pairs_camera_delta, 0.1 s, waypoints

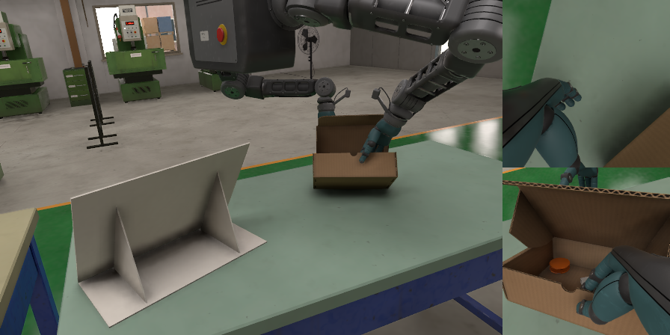R 334 -24 1108, -52 86 -2, 15 11 98, 0, tips 16 41 124, 21 53 125, 4 52 124, -12 52 121. L 287 -74 1333, -16 81 -56, -28 -58 -76, 96, tips 15 25 116, 21 -119 116, 4 -119 118, -13 -120 114. Base. Camera 521, -7 -94 -35

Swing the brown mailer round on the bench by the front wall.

R: position x=+3 y=-18 z=+13 rotation rx=-7.0 ry=+0.2 rz=+0.7 thumb thumb_x=+4 thumb_y=+32 thumb_z=-17 index index_x=-2 index_y=-20 index_z=-10 middle middle_x=+1 middle_y=-7 middle_z=-5 ring ring_x=+0 ring_y=-3 ring_z=-1 | L: position x=+0 y=+0 z=+0 thumb thumb_x=+0 thumb_y=+0 thumb_z=+0 index index_x=+0 index_y=+0 index_z=+1 middle middle_x=+0 middle_y=+1 middle_z=+0 ring ring_x=+0 ring_y=+0 ring_z=+0 | base forward=+0 left=+0 turn_left=+0.0
